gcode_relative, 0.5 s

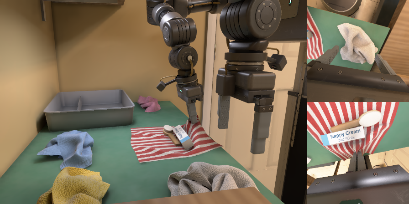R 368 -14 68, -21 -1 -98, 1 -100 1, 2. L 394 301 142, 0 0 -100, -1 100 0, 110. Base. Camera 623 668 301, -17 -96 -24, -99 17 0

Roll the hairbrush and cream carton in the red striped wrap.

T1 G91 G1 X30.5 Y0.0 Z2.2 A0.0 B10.0 C-0.2 S2.8
